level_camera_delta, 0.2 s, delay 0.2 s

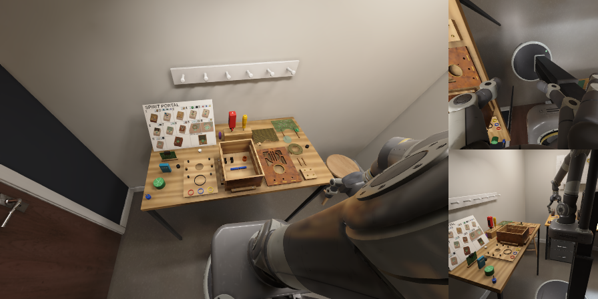R 402 565 194, -6 100 -7, -2 -7 -100, 70, tips 0 -56 176, 30 124 157, 0 38 178, -30 124 157. Base. Head -5 50. Camera 823, 0 77 64, 100 0 0

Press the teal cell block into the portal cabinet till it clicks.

R423514554496446503476t500517500i500500500m500491500r500500500 B500500500 E500500
